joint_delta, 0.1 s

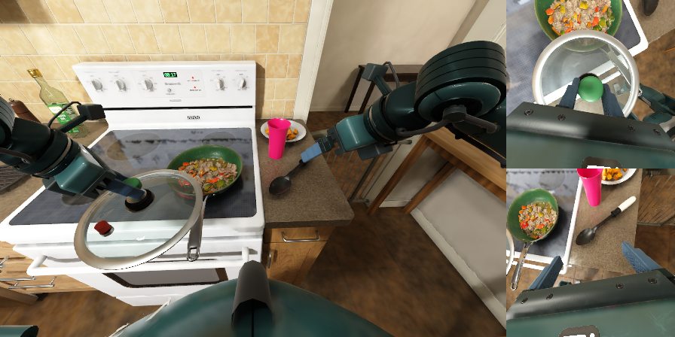R joints 78 56 -53 133 -105 91 49, 424 -167 1141, 55 23 -80, 38 -93 -1, 110. L joints 102 84 -85 137 -83 77 15, 358 256 1093, 33 -26 -91, -63 -78 0, 40. Torso joints 433. Base. Head 0 42. Camera 113 0 1368, 74 0 -67, 0 -100 0

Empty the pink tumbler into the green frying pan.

R443507482479407412466500 L493458501464474501541490 B500500500
